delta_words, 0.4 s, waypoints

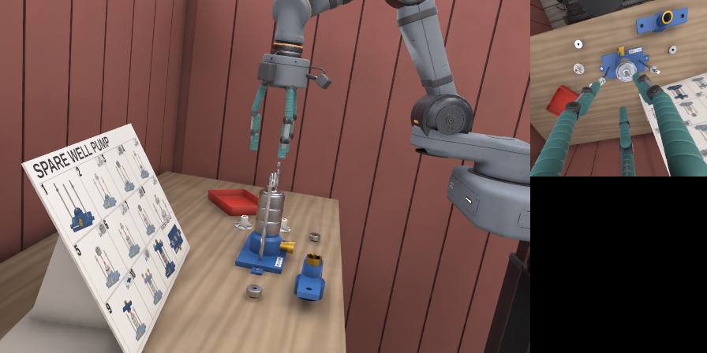R 42 165 993, 0 100 0, 36 0 -93, 73. Base. Camera 410, 3 23 97, 99 -13 0

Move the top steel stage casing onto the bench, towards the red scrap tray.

R right 9 down 65 near 26 tipaway 0 close 1 B500500500
